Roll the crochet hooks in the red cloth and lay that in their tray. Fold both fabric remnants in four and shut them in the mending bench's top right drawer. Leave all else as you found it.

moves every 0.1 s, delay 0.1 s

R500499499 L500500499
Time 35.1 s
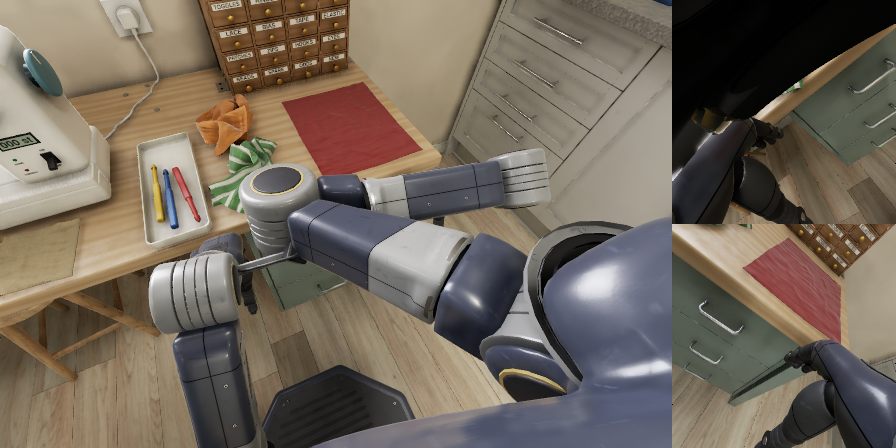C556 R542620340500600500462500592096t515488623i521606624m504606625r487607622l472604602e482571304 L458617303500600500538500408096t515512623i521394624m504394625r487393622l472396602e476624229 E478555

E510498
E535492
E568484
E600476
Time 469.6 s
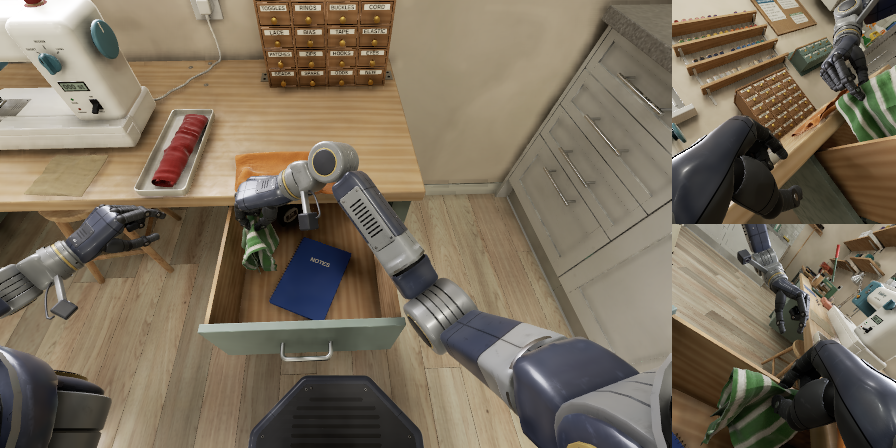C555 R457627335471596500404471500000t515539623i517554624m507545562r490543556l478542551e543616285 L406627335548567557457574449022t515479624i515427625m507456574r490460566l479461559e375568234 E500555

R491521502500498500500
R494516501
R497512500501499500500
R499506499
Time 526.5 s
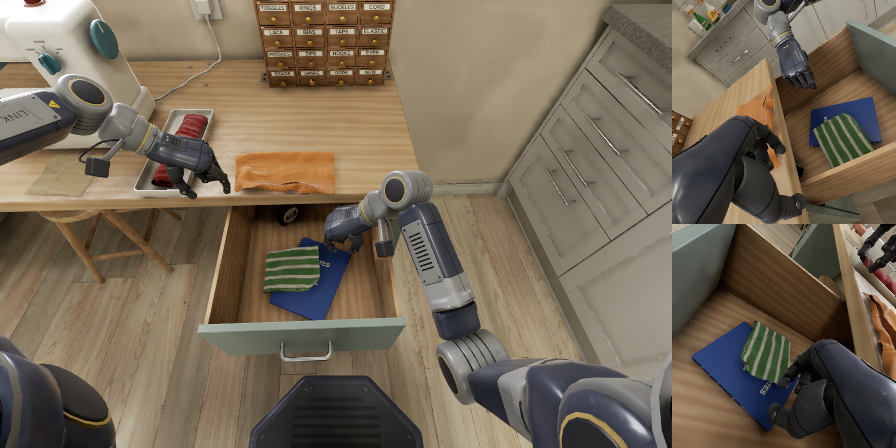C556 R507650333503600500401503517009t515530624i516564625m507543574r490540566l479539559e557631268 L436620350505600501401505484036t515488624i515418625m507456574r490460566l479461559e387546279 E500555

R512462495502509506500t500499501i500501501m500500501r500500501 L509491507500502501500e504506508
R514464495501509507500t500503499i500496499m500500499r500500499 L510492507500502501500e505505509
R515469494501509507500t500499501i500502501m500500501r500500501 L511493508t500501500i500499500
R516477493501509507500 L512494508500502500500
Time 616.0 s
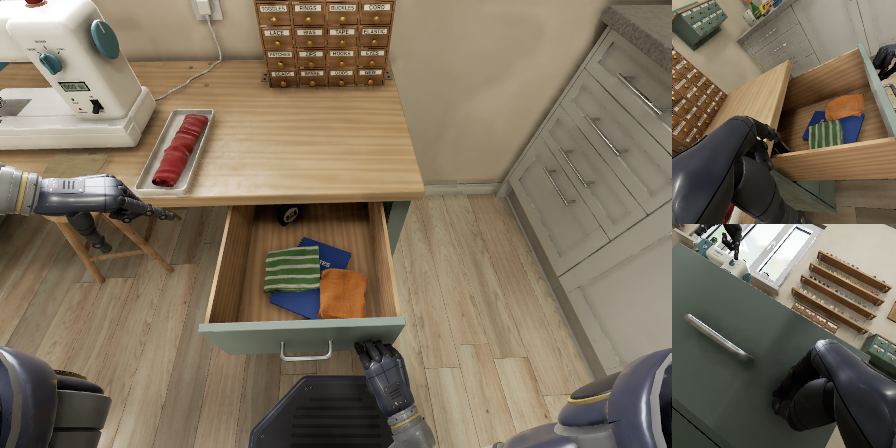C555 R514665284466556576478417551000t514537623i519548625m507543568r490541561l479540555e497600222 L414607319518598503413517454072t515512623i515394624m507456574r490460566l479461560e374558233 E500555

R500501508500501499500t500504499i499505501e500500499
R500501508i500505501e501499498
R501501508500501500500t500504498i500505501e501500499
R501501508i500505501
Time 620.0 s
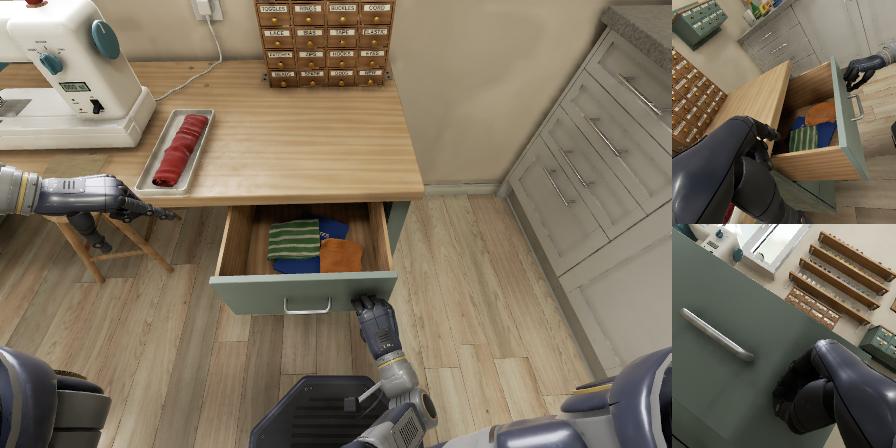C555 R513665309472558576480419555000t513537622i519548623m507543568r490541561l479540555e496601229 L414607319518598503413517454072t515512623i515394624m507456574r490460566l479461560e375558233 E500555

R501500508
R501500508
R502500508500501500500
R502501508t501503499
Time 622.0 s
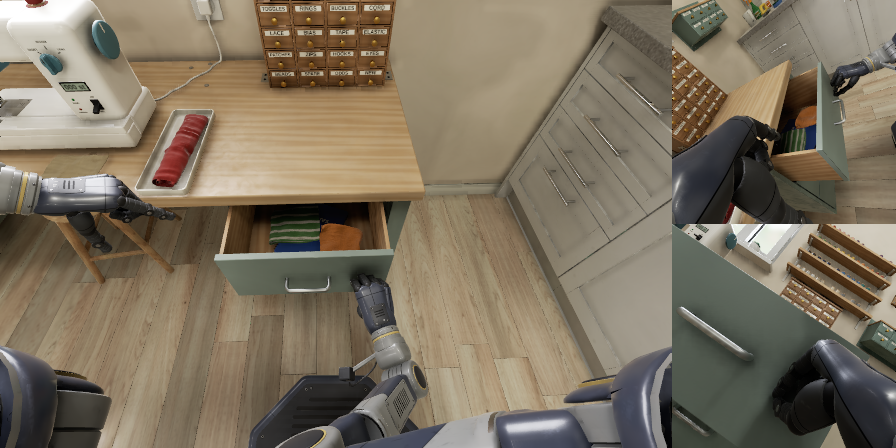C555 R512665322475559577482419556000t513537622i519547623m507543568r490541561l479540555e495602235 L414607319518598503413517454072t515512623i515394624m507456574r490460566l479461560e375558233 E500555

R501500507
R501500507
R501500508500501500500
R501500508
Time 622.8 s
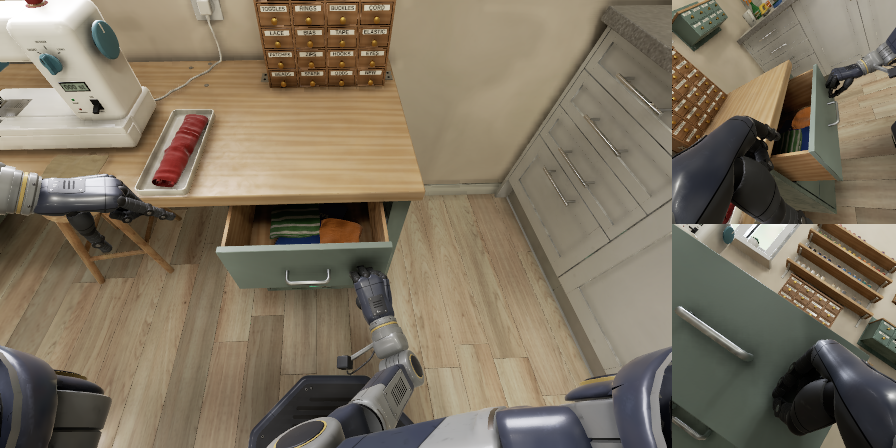C555 R512665327476559577483419557000t513537622i519547623m507543568r490541561l479540555e495602237 L414607319518598503413517454072t515512623i515394624m507456574r490460566l479461560e375558233 E500555

R501501508
R501501508500501500500
R502500508
R502500508500501500500
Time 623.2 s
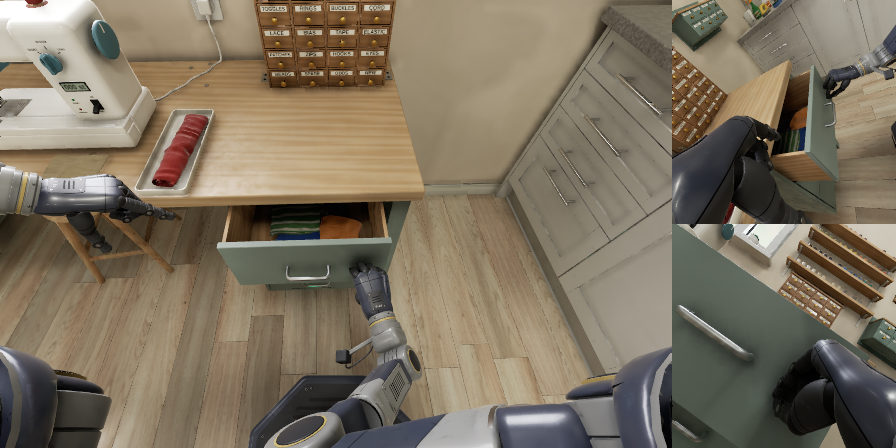C555 R512665329477559577483420557000t513537622i519547623m507543568r490541561l479540555e495602239 L414607319518598503413517454072t515512623i515394624m507456574r490460566l479461560e375558233 E500555

R501500507
R501500507500502500500e502502500
R502500508e503503498
R502500508e503504499
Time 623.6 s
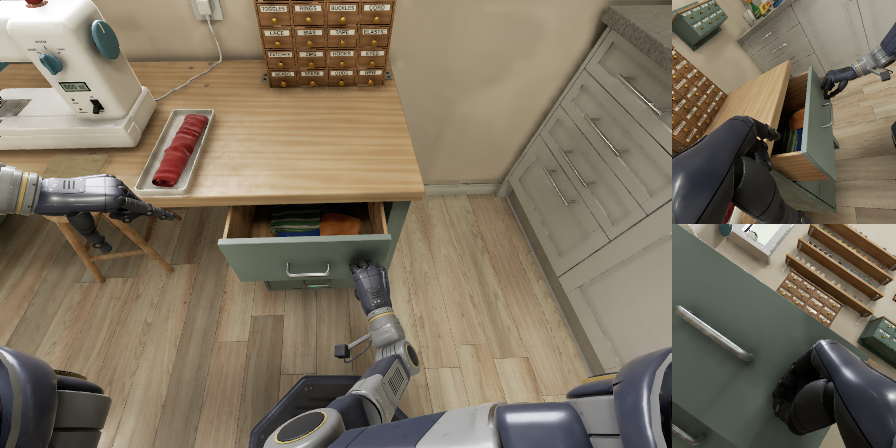C555 R512665332478560577484420558000t513537622i519547623m507543568r490541561l479540555e496603239 L414607319518598503413517454072t515512623i515394624m507456574r490460566l479461560e375558233 E500555

R502500508e502503500
R501500508500501500500e502502501
R501500508
R501500507
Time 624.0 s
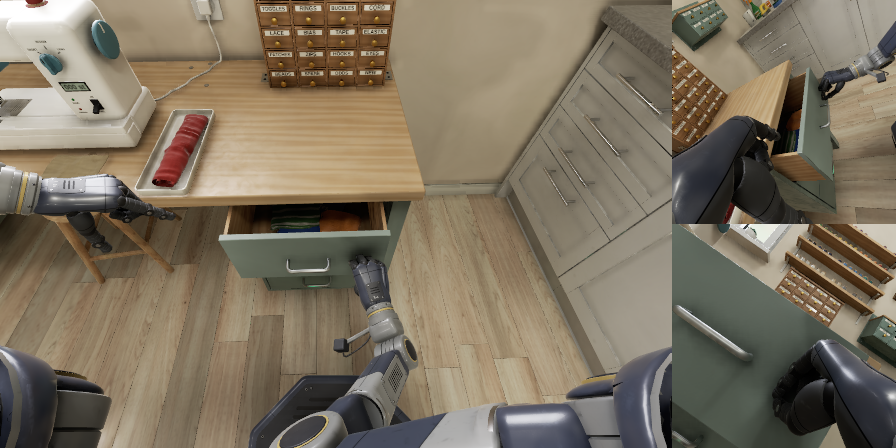C555 R512665334478560577485420558000t513537622i519547623m507543568r490541561l479540555e497604238 L414607319518598503413517454072t515512623i515394624m507456574r490460566l479461560e375558233 E500555

R501500507500501499500
R502500508500502499500
R502500508e502503501
R502500508e504505498
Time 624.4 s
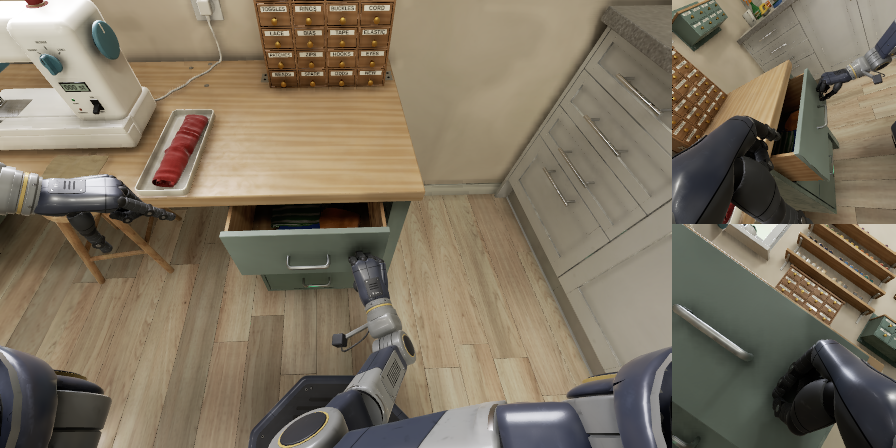C555 R512665337480560577485420558000t513537622i519547623m507543568r490541561l479540555e497604240 L414607319518598503413517454072t515512623i515394624m507456574r490460566l479461560e375558233 E500555

R501500508e504505499
R501500507500501500500e503503500
R501500507e502503501
R501500508e502502503
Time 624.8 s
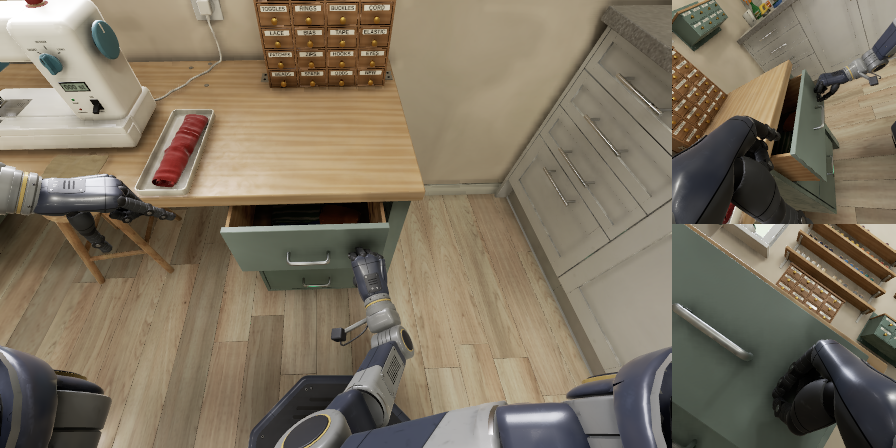C555 R512665339480560577485420559000t513537622i519547623m507543568r490541561l479540555e498605239 L414607319518598503413517454072t515512623i515394624m507456574r490460566l479461560e375558233 E500555

R501500508500501500500e501501505
R501500508500502500500i500507502e500501505
R501500507e500501505
R502500507
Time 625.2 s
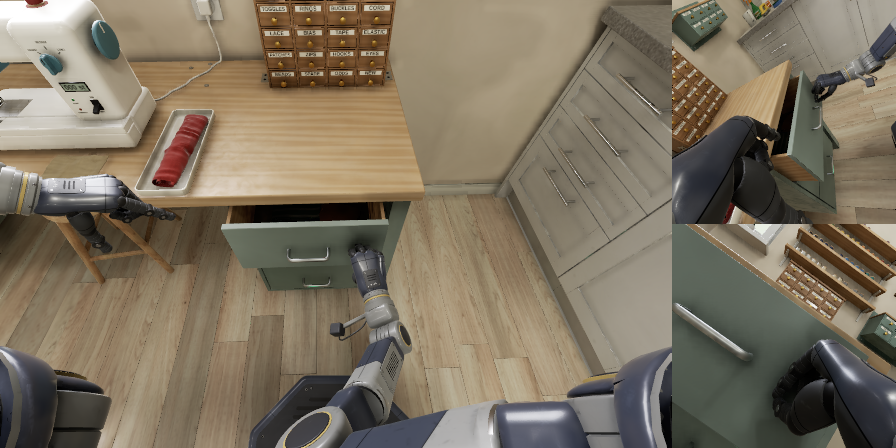C555 R511665342481561577486420559000t513537622i519547623m507543568r490541561l479540555e498606240 L414607319518598503413517454072t515512623i515394624m507456574r490460566l479461560e375559233 E500555

R502500508
R502500508500501500500
R501500508
R501500507e503503501
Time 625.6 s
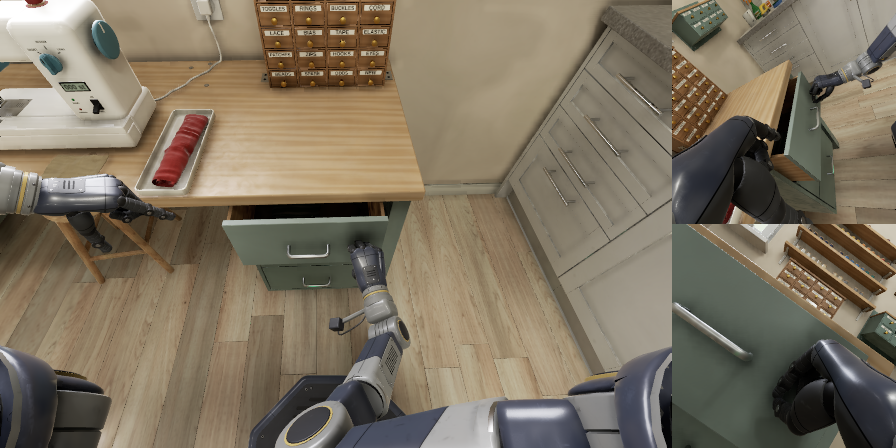C555 R511665344482561577486421559000t513537622i519547623m507543568r490541561l479540555e498606241 L414607319518598503413517454072t515512623i515394624m507456574r490460566l479461560e375558233 E500555

R502500507500501500500e504505499
R502500508e504504500
R502500508500502500500e503503502
R502500508e503503502
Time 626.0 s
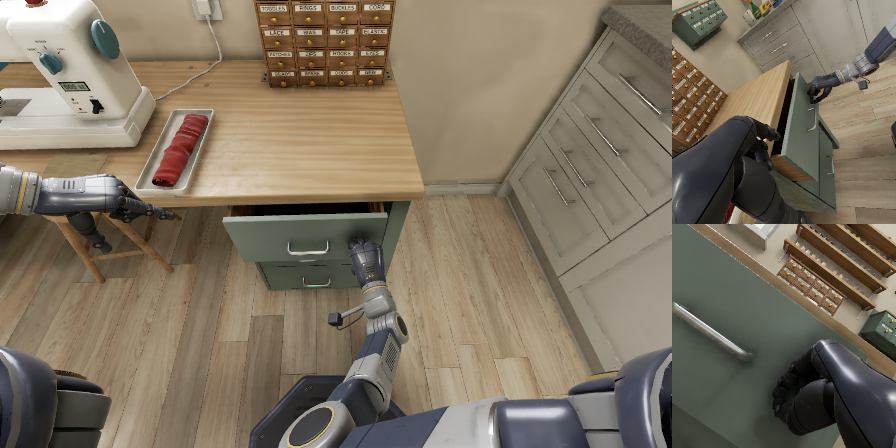C555 R511665347482561577487421560000t513537622i519547623m507543568r490541561l479540555e500607241 L414607319518598503413517454072t515512623i515394624m507456574r490460566l479461560e375558233 E500555

R502500507e503504502
R502500507e503504502
R502500508e503503502
R502500508500501500500e504503503
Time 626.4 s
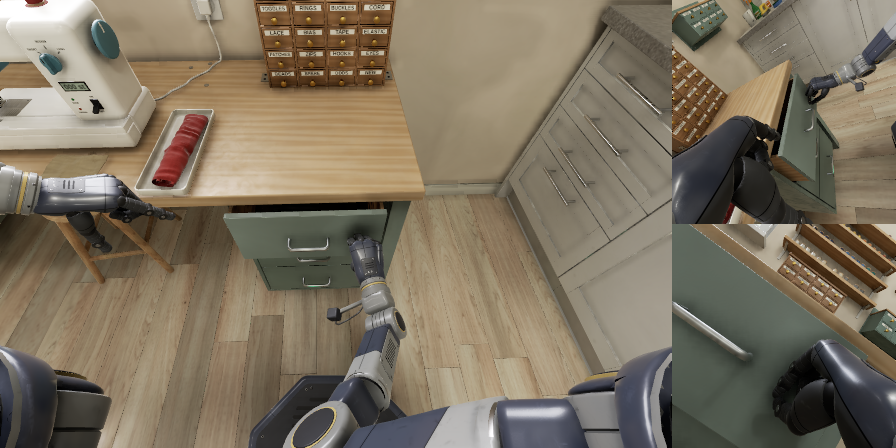C555 R511665349483561577488421560000t513537622i519547623m507543568r490541561l479540555e501609241 L414607319518598503413517454072t515512623i515394624m507456574r490460566l479461560e375558233 E500555

R502500508e504503502
R502500507500502500500e503503502
R502500507e502502503
R502500508e502502504
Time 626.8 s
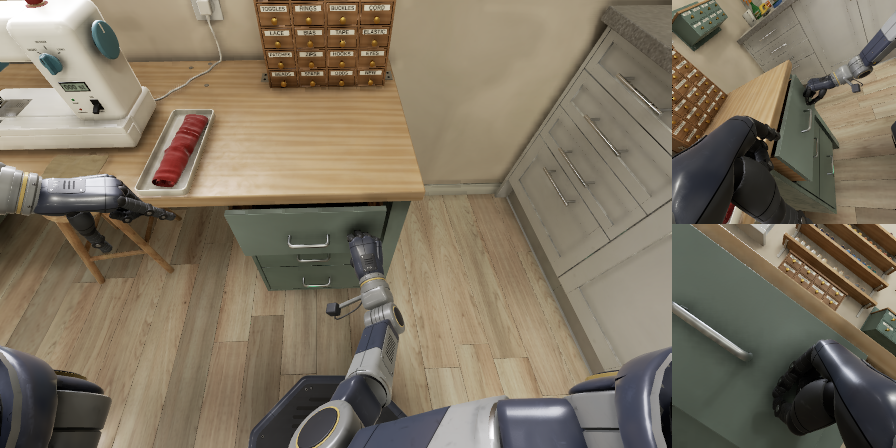C555 R511665352484561577488421560000t513537622i519547623m507543568r490541561l479540555e502610241 L414607319518598503413517454072t515512623i515394624m507456574r490460566l479461560e375558233 E500555

R502500508e502502505
R502500508500501500500e502502504
R502500507e503502503
R502500507e504503503
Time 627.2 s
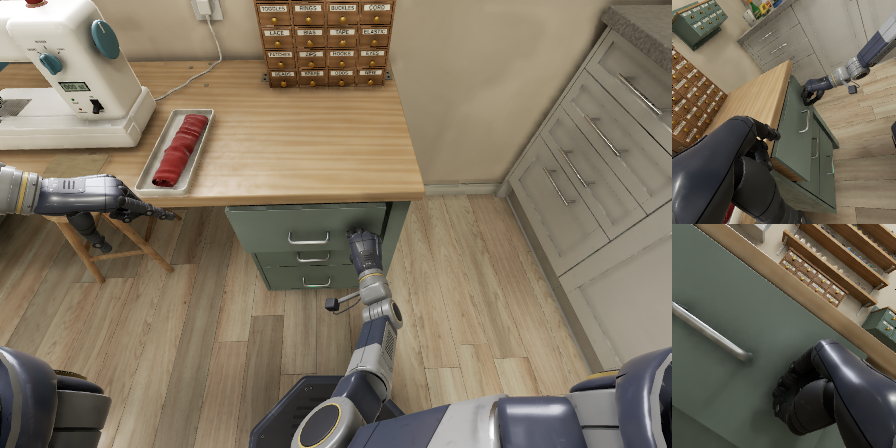C555 R511665354485562577489421561000t513537622i519547623m507543568r490541561l479540555e503611242 L414607319518598503413517454072t515512623i515394624m507456574r490460566l479461560e375558233 E500555

R502500507500501500500e503503502
Re502502502
hold
R502500501501501500500
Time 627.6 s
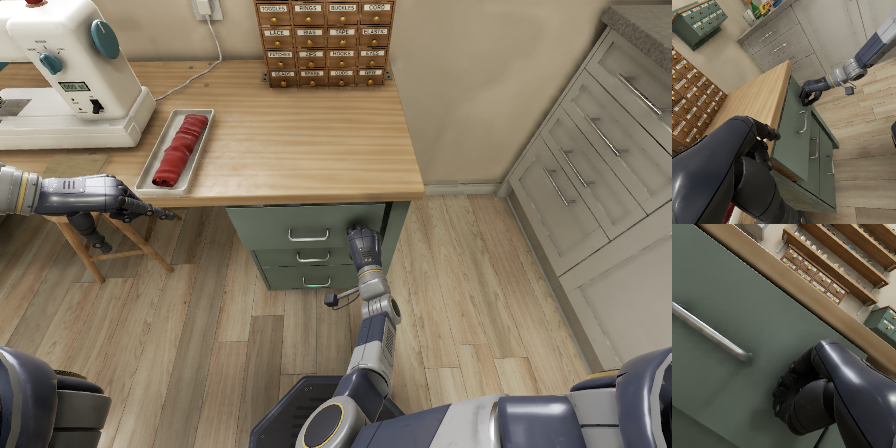C555 R511665356485562577489421561000t513537622i519547623m507543568r490541561l479540555e504612242 L414607319518598503413517454072t515512623i515394624m507456574r490460566l479461560e375558233 E500555

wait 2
Ri500506503
hold
Rt501503500
hold
